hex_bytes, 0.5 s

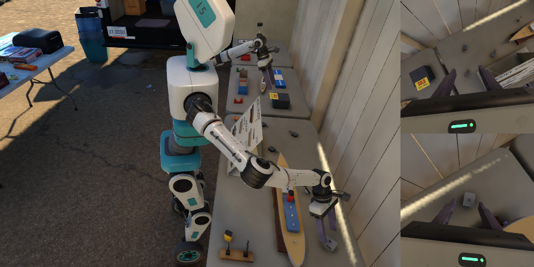R 517 954 579, 27 91 -32, -76 -1 -65, 70. L 423 698 1386, 36 91 -20, -47 0 -88, 70. Base. Camera 1016, 0 61 79, 100 0 0

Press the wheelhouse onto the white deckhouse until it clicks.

7FF842A047E081784F842800800800800800800741800800800
